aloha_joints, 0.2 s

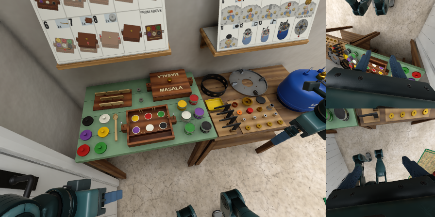R joints 107 57 -80 128 -67 103 -105, 321 -201 255, 0 0 -100, 0 -100 0, 110. L joints 48 97 -31 116 121 -90 13, 330 365 245, 7 -37 -93, 23 91 -35, 50. Torso joints 336. Base. Camera 269 219 686, 53 -14 -84, -30 -95 -3
[0.845, 1.696, -0.541, 2.030, 2.104, -1.579, 0.224, 0.46, 1.868, 0.989, -1.397, 2.239, -1.173, 1.791, -1.832, 1.00, 0.336, 0.000, 0.000, 0.000]

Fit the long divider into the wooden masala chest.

[0.926, 1.621, -0.613, 2.049, 2.097, -1.584, 0.164, 0.46, 1.869, 0.989, -1.396, 2.238, -1.171, 1.793, -1.832, 1.00, 0.336, 0.000, 0.000, 0.000]
